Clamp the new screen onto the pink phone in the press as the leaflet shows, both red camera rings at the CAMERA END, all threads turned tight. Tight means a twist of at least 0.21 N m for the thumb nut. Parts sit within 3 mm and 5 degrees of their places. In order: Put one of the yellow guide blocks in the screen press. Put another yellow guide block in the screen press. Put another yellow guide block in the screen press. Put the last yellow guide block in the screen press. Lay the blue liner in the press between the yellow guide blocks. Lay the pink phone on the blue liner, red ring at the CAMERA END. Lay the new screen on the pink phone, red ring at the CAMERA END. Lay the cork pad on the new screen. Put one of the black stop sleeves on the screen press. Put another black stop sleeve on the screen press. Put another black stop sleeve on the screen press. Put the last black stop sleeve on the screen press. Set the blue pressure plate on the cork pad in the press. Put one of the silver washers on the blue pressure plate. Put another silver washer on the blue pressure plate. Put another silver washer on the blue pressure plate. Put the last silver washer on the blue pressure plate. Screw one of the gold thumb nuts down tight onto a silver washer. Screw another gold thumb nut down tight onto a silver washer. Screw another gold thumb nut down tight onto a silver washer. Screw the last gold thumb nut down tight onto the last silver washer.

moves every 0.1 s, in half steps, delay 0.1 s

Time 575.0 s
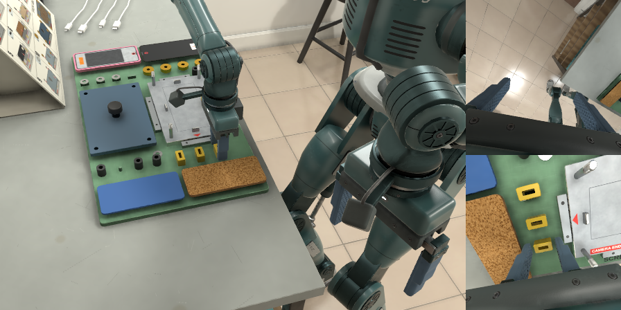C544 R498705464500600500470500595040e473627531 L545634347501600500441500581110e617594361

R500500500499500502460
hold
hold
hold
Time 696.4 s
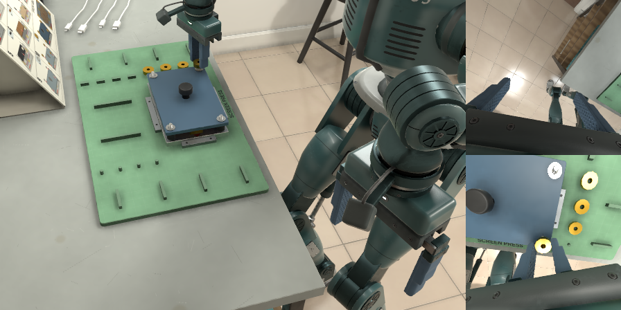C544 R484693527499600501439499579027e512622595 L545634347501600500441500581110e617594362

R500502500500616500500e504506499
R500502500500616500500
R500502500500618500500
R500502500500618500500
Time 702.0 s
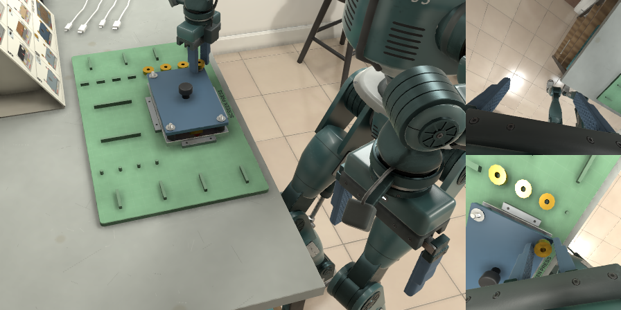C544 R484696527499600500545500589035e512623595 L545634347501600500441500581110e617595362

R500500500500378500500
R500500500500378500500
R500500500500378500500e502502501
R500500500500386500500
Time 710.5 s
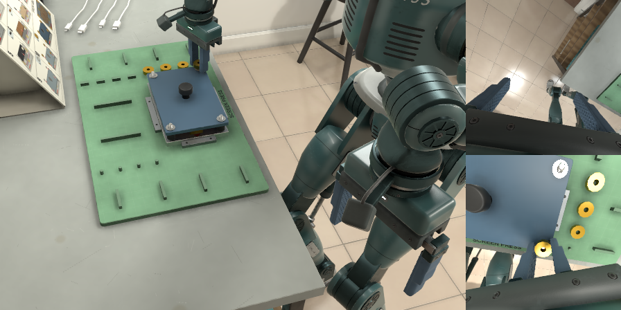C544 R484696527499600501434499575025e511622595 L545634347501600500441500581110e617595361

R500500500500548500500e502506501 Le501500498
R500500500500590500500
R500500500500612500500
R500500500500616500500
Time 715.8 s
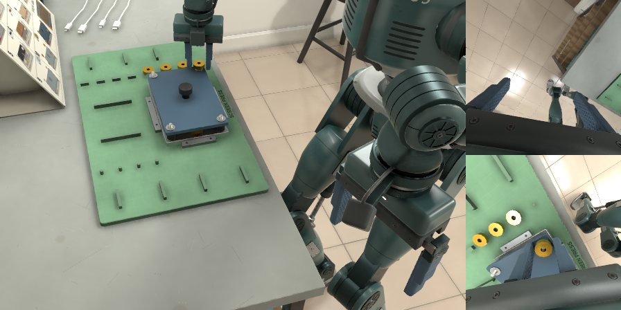C544 R484696527499600501598501519034e511623595 L545634347501600500441500581110e617595361

R500500500500384500500e504504499
R500500500500384500500
R498500499500384500500
R500500500501382498500
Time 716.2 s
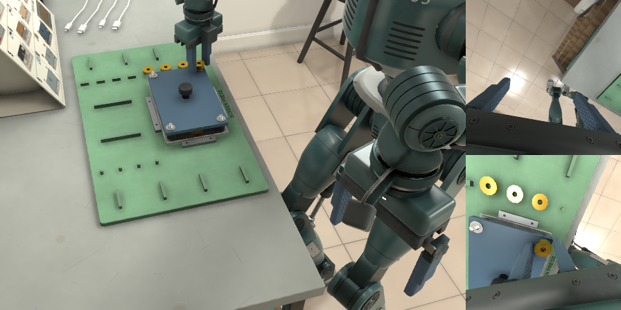C544 R484696527499600501552500586034e511623595 L545634347501600500441500581110e617595361

R500500500501382498500
R500500500500384500500
R500500500500384500500e502502499
R500500500500392500500
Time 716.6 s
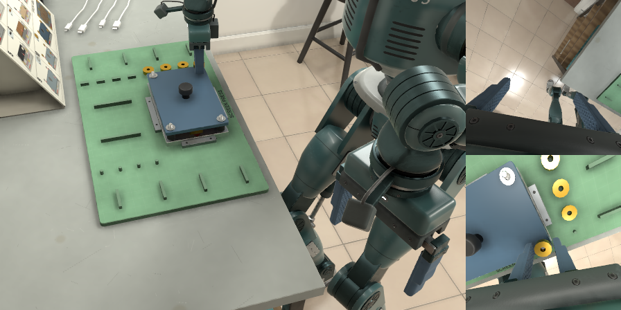C544 R484696527499600501480499598034e511622595 L545634347501600500441500581110e617595361

R500500500500430500500
R500500500500472500500
hold
hold
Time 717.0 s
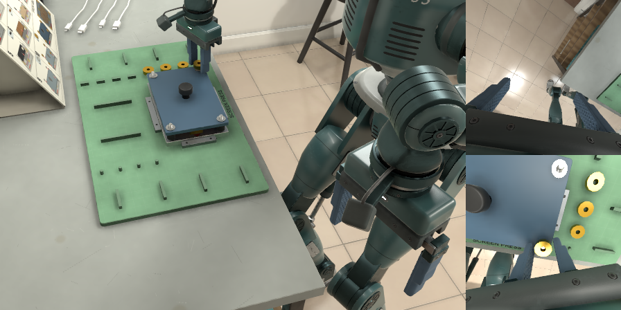C544 R484696527499600501434499575034e511622595 L545634347501600500441500581110e617595361

R500500500500502500466
hold
R500500500500500500500
R500500500
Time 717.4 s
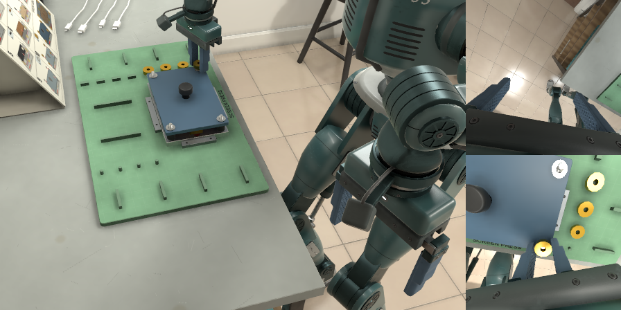C544 R484696527499600500434499575026e511622595 L545634347501600500441500581110e617595361

R500500500500508500500
R500500500500546500500
R500500500500590500500
R500500500500612500500
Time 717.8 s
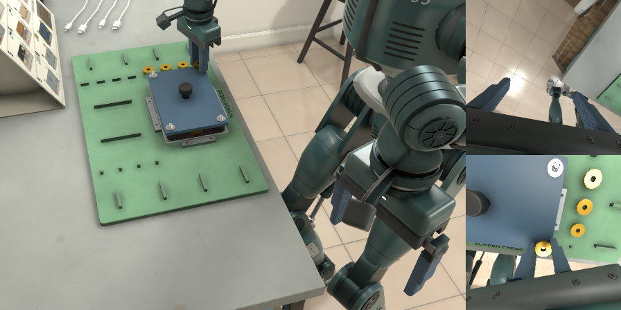C544 R484696527499600500444499583025e511622595 L545634347501600500441500581110e617595361

R500500500500616500500e502506501 Le500498500
R500500500500618500500
R500500500500618500500
R500500500500618500500
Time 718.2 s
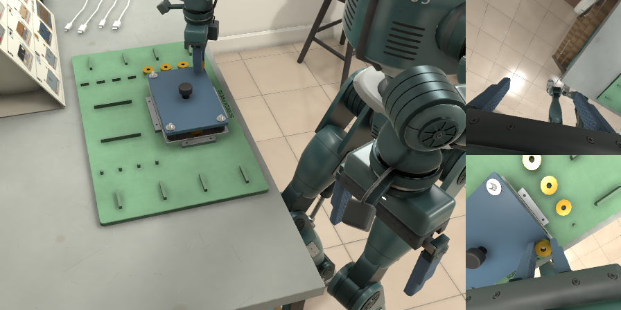C544 R484696527499600500523500597025e511623595 L545634347501600500441500581110e617595361

R500500500500618500500
R500500500500618500500
R500500500500618500500e502504499
R500500500500618500500
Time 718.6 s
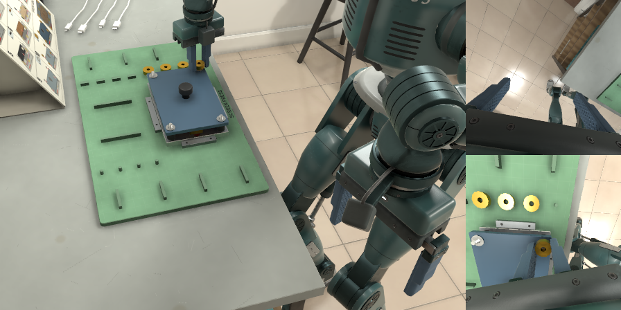C544 R484696527499600500593501537025e511623595 L545634347501600500441500581110e617595361

R500500500500616500500
R500500500500616500500
R500500500500618500500e502506501 Le500498500
R500500500500618500500
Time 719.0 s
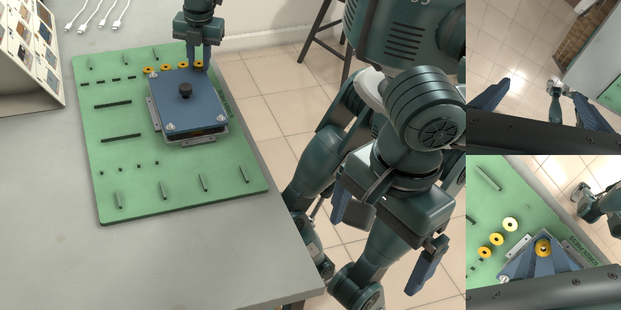C544 R484696527499600500594501465025e511623595 L545634347501600500441500581110e617595361

R500500500500618500500
R500500500500618500500
R500500500500616500500
R500500500500616500500e504504501
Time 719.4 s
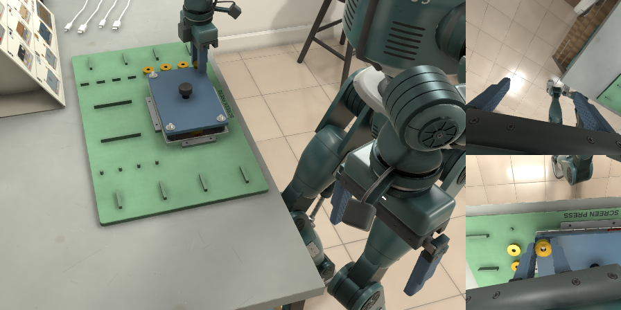C544 R484696527499600500535501406025e511623595 L545634347501600500441500581110e617595361

R500500500500618500500
R500500500500618500500
R500500500500618500500
R500500500500618500500
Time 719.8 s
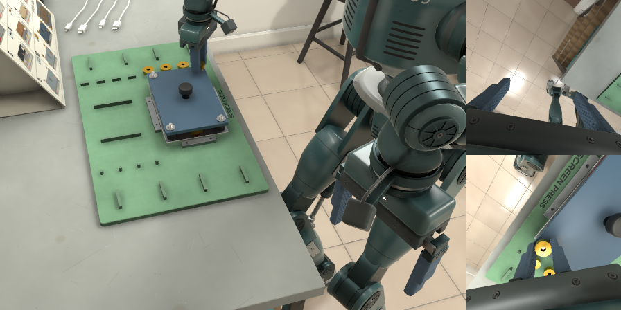C544 R484696527499600501454500411025e511624595 L545634347501600500441500581110e617595361

R500500500500616500500e502506499
R500500500500618500500
R500500500500610500500
R500500500500570500500
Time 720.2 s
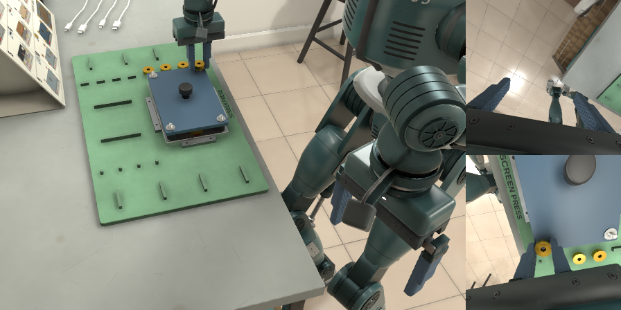C544 R484696527499600501403499476025e512624595 L545634347501600500441500581110e617595361

R500500500500526500500
hold
hold
R500500500500500500510
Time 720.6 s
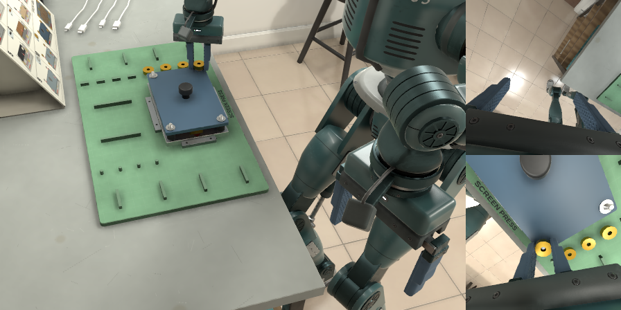C544 R484696527499600501400499507025e512624595 L545634347501600500441500581110e617595361

R500500500500500500509
hold
hold
R500500500500492500500
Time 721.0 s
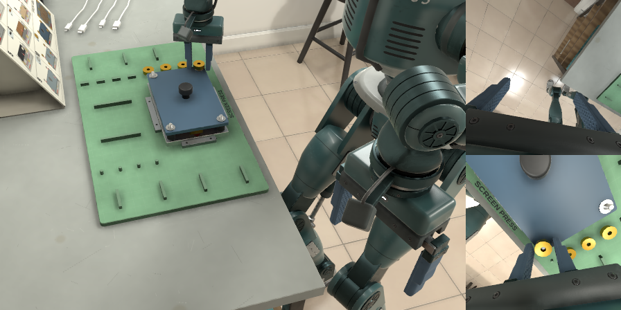C544 R484696527499600501400499507034e512624595 L545634347501600500441500581110e617595361

R500500500500452500500
R500500500500408500500
R500500500500384500500e502504499
R500498500500380500500
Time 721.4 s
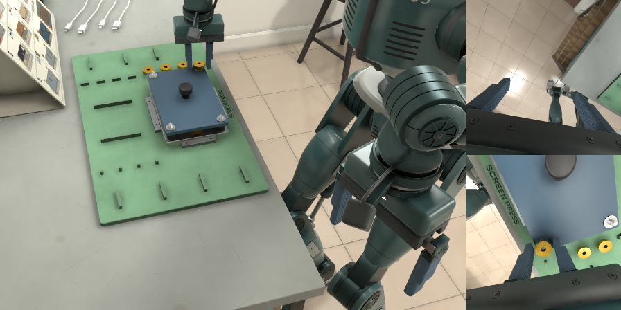C544 R484696527499600501403499474034e511623595 L545634347501600500441500581110e617595361

R500498500500378500500
R502500501500378500500
R500500500500380500500
R500500500500380500500
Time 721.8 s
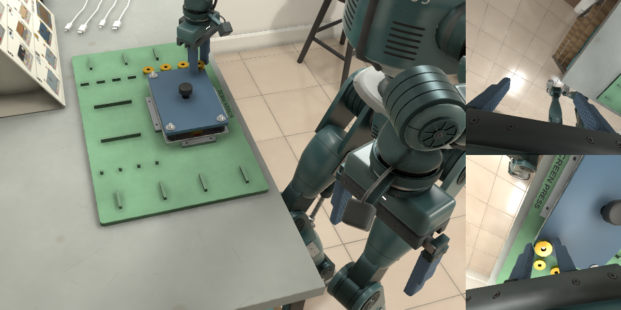C544 R484696527499600501458500409034e511624595 L545634347501600500441500581110e617595361

R500500500500380500500e502504499
R500500500500378500500
R500500500500380500500
R500500500500380500500
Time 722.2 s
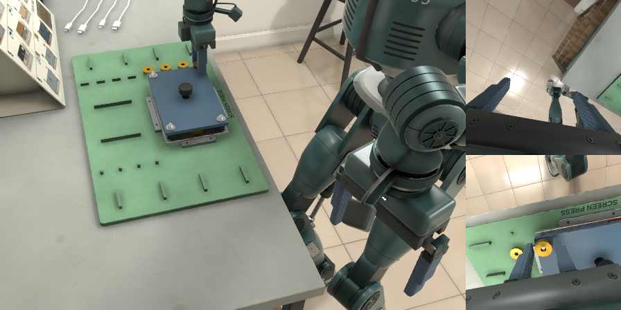C544 R484696527499600501552501415034e511623595 L545634347501600500441500581110e617595361

R500500500500380500500
R500500500500378500500
R500500500500378500500e504504499
R500500500500380500500
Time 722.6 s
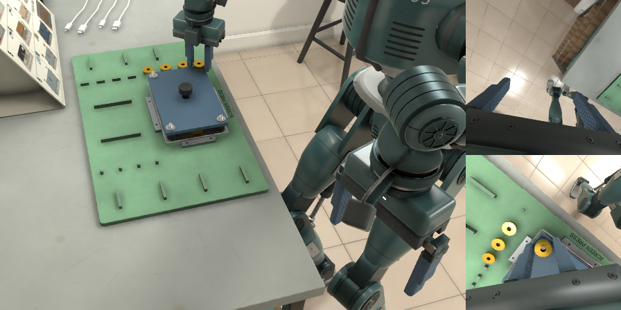C544 R484696527499600501597501474034e511623595 L545634347501600500441500581110e617595361

R500500500500380500500
R500500500501388498500
R500500500500428500500
R500500500500472500500
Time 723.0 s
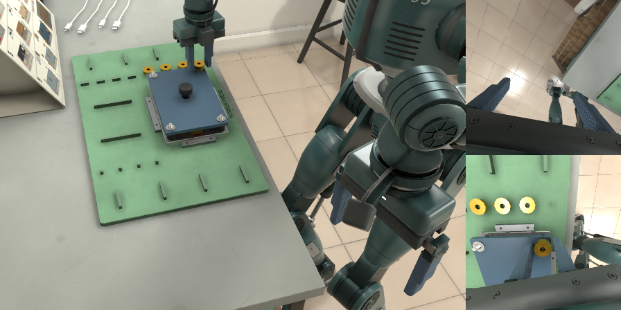C544 R484696527499600501583500556034e511623595 L545634347501600500441500581110e617595362

R500500500
hold
R498500499500500500466
hold
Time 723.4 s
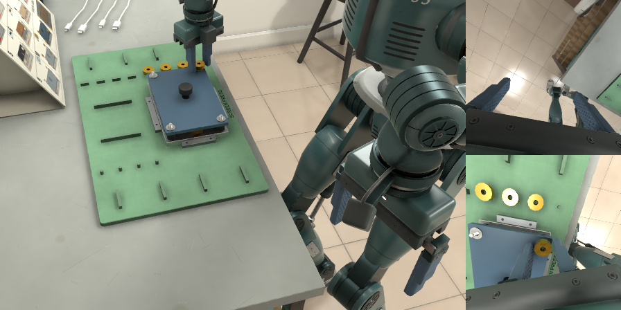C544 R484696527499600501575500566034e511623595 L545634347501600500441500581110e617595362

R499500498500508500500
R501500498500546500500
R501500498500588500500
R501500498500610500500e502506501 Le500498500
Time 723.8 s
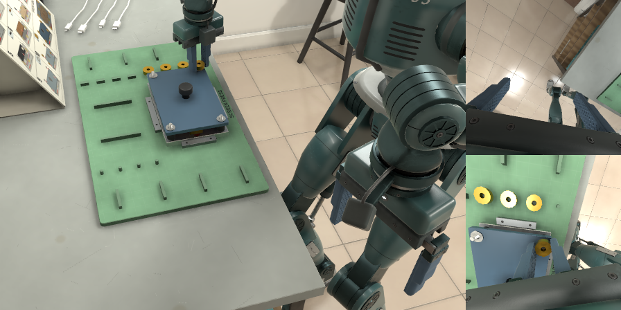C544 R484696527499600501583500556025e511623595 L545634347501600500441500581110e617595362

R501500498500614500500
R499500498500614500500
R499500498500616500500
R499500498500616500500
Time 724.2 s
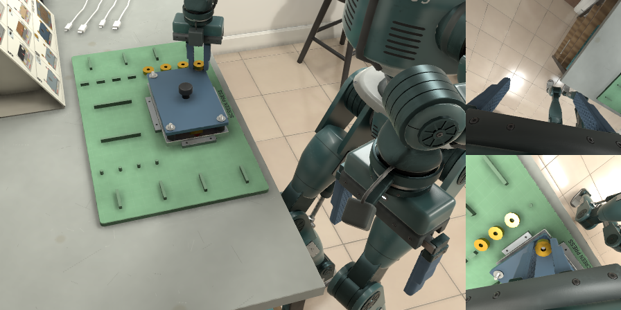C544 R484696527499600501595501469025e511623595 L545634347501600500441500581110e617595362

R499500498500614500500
R499500498500614500500e504504501
R499500498500614500500
R499500498500616500500
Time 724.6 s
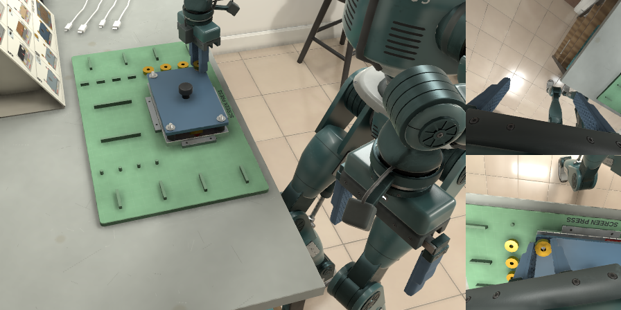C544 R484696527500600500541501409025e511623595 L545634347501600500441500581110e617595362

R499500498500614500500
R498500499500614500500
R498500499500614500500e502506499
R498500499500616500500
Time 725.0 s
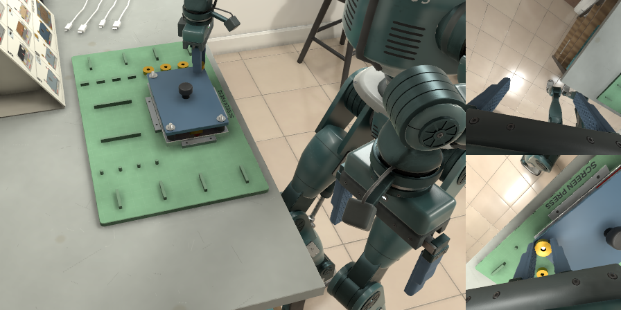C544 R484696527499600500461500408025e511623595 L545634347501600500441500581110e617595362

R498500499502608501500
R498500499502570501500
hold
hold
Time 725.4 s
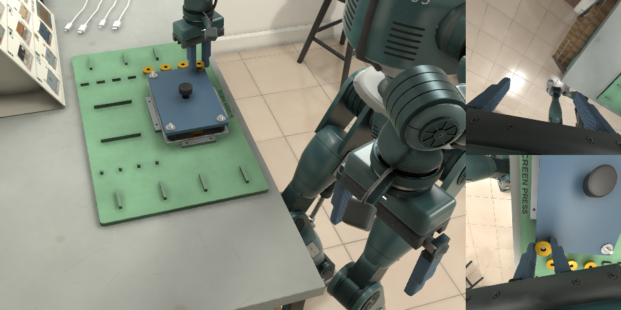C544 R484696527499600501416500445025e511624595 L545634347501600500441500581110e617595362

hold
R499500498500504500512
hold
R500500500
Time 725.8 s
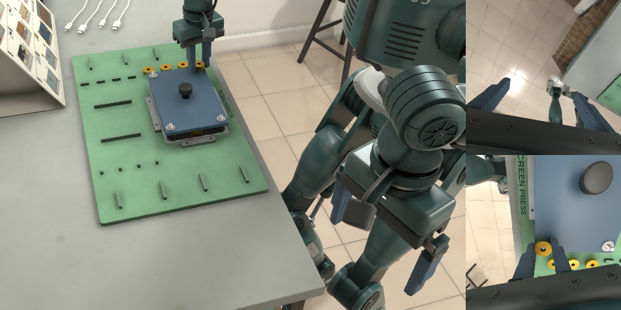C544 R484696527499600501415500448031e511624594 L545634347501600500441500581110e617595362

R501500502500500500500
hold
R500500500
R500490500
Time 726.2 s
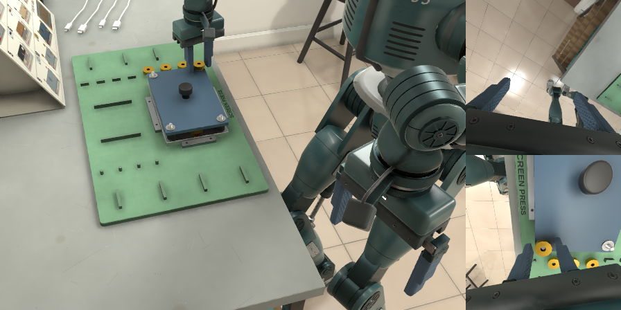C544 R484696527499600501415500448037e511624595 L545634347501600500441500581110e617595362

R500472500
R491462503500480500500
R476464510500442500500
R461472518500414500500e509504505
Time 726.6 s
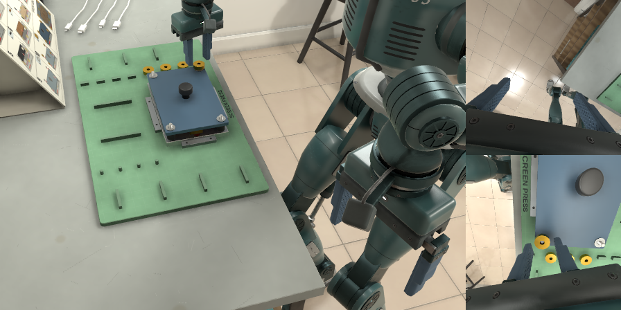C544 R482690528499600501425500433037e513623595 L545634347501600500441500581110e617595362

R451484523500404500500e504506501
R446494526500402500500e498502499
R444502525500400500500e493498496
R446508526500402500500e493500496
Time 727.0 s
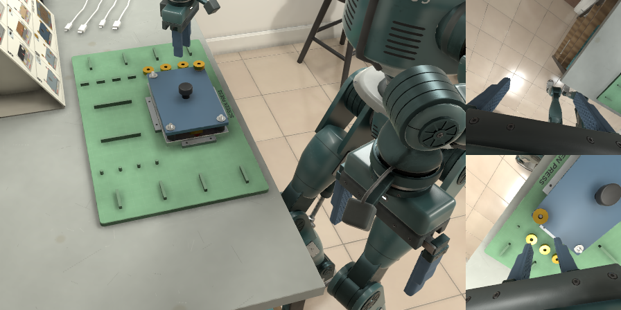C544 R473688533499600501477500403037e513624596 L545634347501600500441500581110e617594362

R449514524500402500500
R461528520500402500500
R478546510500400500500
R493550504499410502500
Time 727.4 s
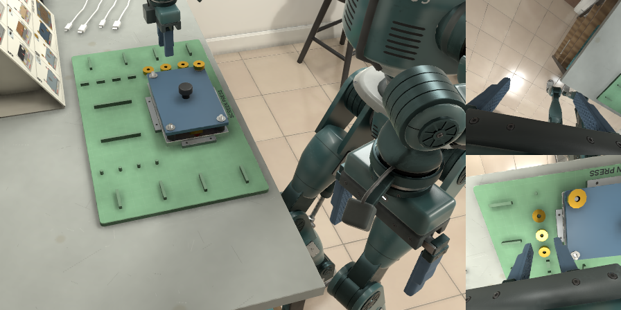C544 R463692537500600500547500412037e510624594 L545634347501600500441500581110e617594362

R499542502499428502500
R502528501500452500500
R500514500500478500500
hold
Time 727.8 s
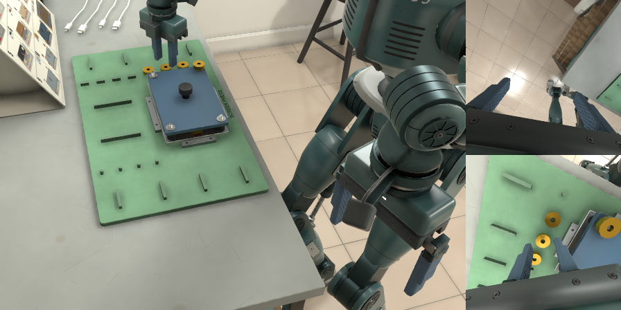C544 R463700537500600501581500442037e508623593 L545634347501600500441500581110e617594362

hold
hold
R500498500500474500500
R500498500500446500500
R502500501500420500500
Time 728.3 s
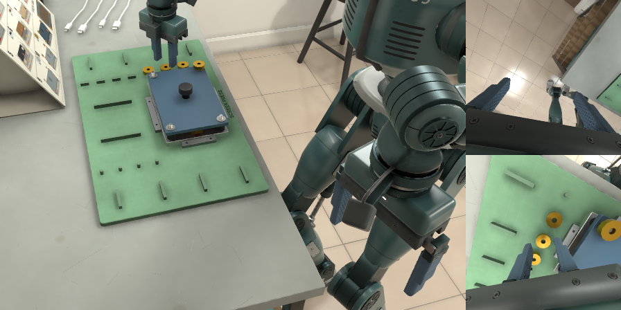C544 R463700537500600500585501447037e508623593 L545634347501600500441500581110e617594362

R500500500500404500500
R500500500500396500500e502504499
R501500498500396500500
R500500500500396500500
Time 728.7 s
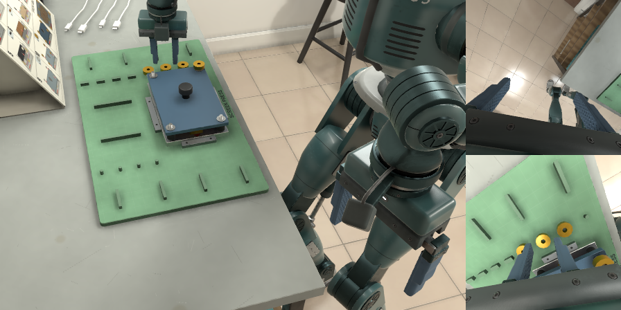C544 R463700537500600501600500509037e508623593 L545634347501600500441500581110e617595362

R500500500500400500500
R500500500500414500500
R500500500500436500500
R500500500500464500500
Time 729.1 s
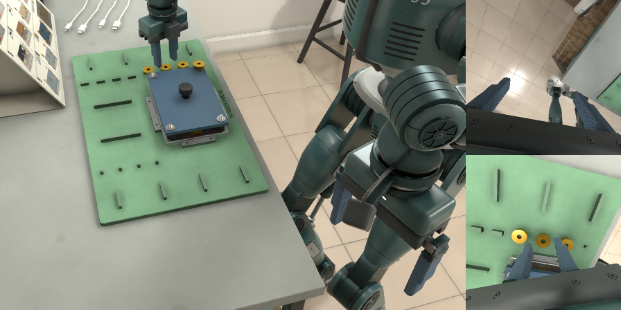C544 R463700537499600501565500576037e508623593 L545634347501600500441500581110e617595362

hold
hold
hold
R498510499
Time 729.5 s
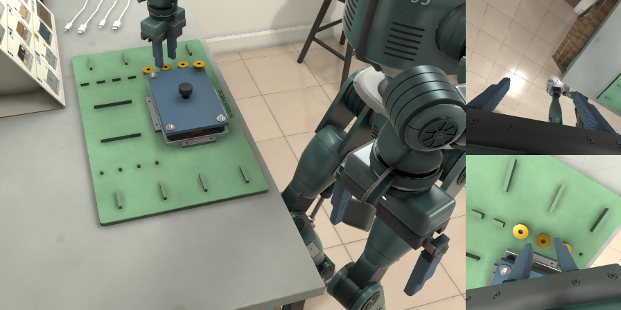C544 R463700537499600501557500582037e508623593 L545634347501600500441500581110e617595362

R498520499
R500522500
R502520501
R502512501
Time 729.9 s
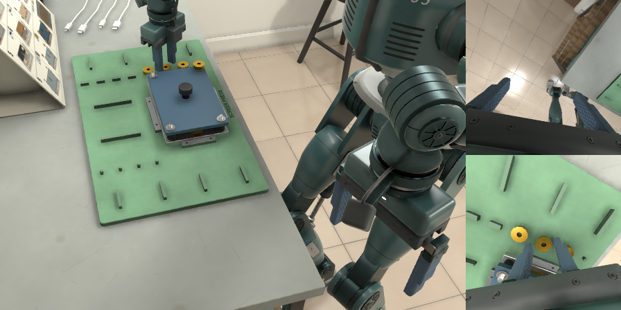C544 R463704537499600501557500582037e507623592 L545634347501600500441500581110e617595362

hold
R498500499
hold
R500500500500500500463
hold
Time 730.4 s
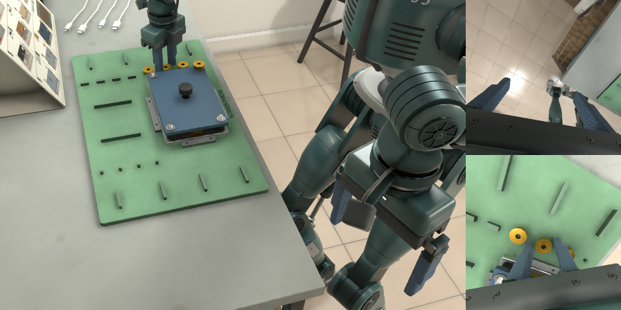C544 R463705537499600501557500582037e507623592 L545634347501600500441500581110e617595362

hold
hold
hold
hold
R500480500
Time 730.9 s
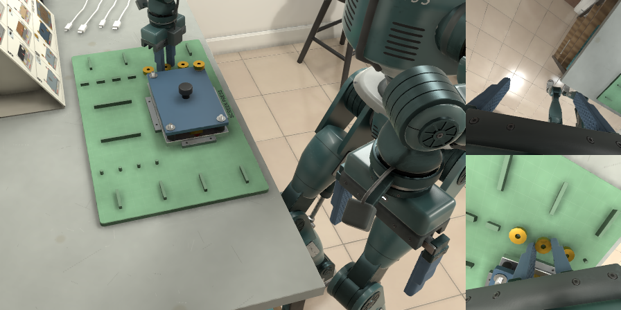C544 R463705537499600501557500582027e507623592 L545634347501600500441500581110e617595362

R500458500
R500434500
R499422498500494500500
R495426488500466500500
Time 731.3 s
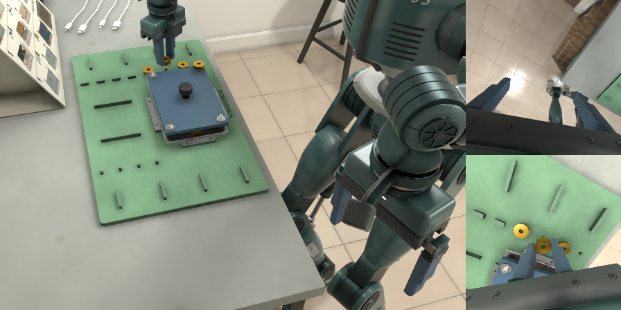C544 R463697538499600501558500582027e509622593 L545634347501600500441500581110e617595362

R492442479501436498500
R489462461501422498500
R486478448500420500500
R484492443500420500500
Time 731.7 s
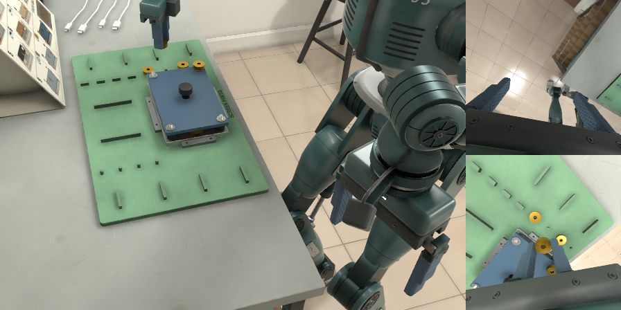C544 R461684531500600500516500599027e505622590 L545634347501600500441500581110e617595362

R484498443500422500500
R486500450500434500500
R490500464499452502500
R495500482500474500500
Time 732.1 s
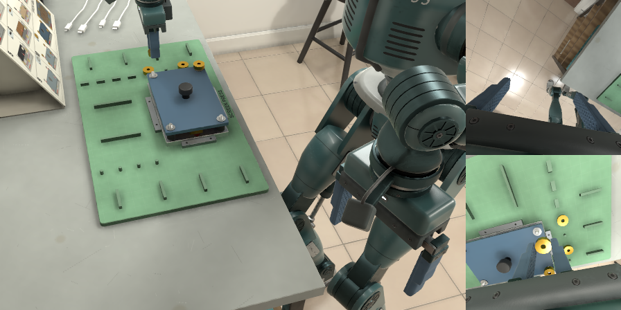C544 R458683520500600501465499594027e496622584 L545634347501600500441500581110e617595362

hold
hold
hold
hold
R500518500
